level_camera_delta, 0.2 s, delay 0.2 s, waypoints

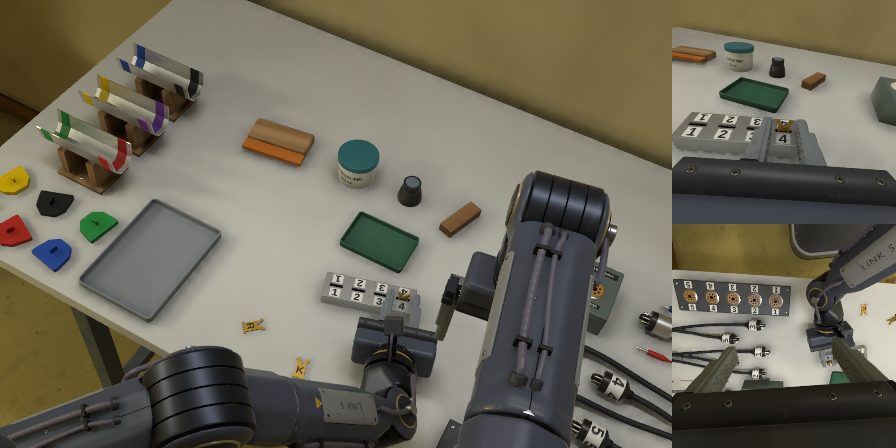R 218 718 401, 0 100 0, -94 0 35, 110. L 157 954 602, 20 26 94, 98 -1 -21, 27. Camera 989, 5 79 61, 100 -6 0

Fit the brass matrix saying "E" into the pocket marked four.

R501500500500500500500 L498497495501499500500
